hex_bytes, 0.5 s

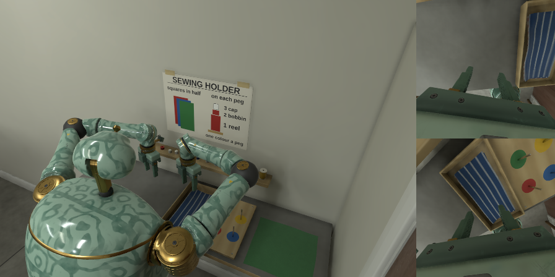R -78 789 874, 1 100 -1, 69 -1 -72, 56. L -260 788 964, 0 100 0, 70 0 -72, 56. Base. Camera 1749, 0 53 85, 100 -1 0

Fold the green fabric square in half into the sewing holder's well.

8008008008008008007D18008008008008008007D489678A5A9
